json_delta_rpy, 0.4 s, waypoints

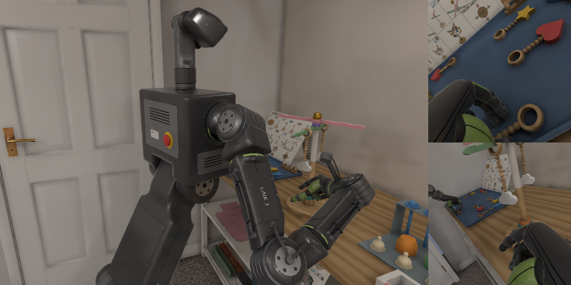R 287 -236 989, -23 77 -60, 93 35 8, 47, tips 15 4 125, 16 89 126, 6 43 74, -10 40 66, -21 39 60. L 570 466 820, 1 0 -100, -97 24 -1, 22, tips 15 -28 124, 24 -65 125, 6 -65 126, -10 -40 66, -21 -39 60. Base. Camera -436 -721 1383, 59 76 -27, 79 -62 0

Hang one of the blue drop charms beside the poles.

{"right": {"position": {"x": 0.2, "y": 0.1, "z": 0.0}, "rotation": {"roll": 0.0, "pitch": -0.1, "yaw": 0.0}, "thumb": {"thumb_x": 0.2, "thumb_y": 0.4, "thumb_z": 0.0}, "middle": {"middle_x": -0.1, "middle_y": -0.1, "middle_z": 0.1}, "ring": {"ring_x": 0.0, "ring_y": 0.0, "ring_z": -0.9}, "little": {"little_x": 0.2, "little_y": 0.0, "little_z": 0.1}}, "left": {"position": {"x": -0.3, "y": 0.6, "z": -1.2}, "grip": 0.15, "thumb": {"thumb_x": 0.5, "thumb_y": -3.0, "thumb_z": 0.2}, "index": {"index_x": 0.0, "index_y": 5.0, "index_z": 0.0}, "middle": {"middle_x": 0.0, "middle_y": 5.0, "middle_z": -0.1}, "ring": {"ring_x": -0.1, "ring_y": -0.3, "ring_z": -0.5}, "little": {"little_x": 0.2, "little_y": 0.0, "little_z": 0.0}}, "base": {"forward": -0.1, "left": -0.1, "turn_left": 0.0}}
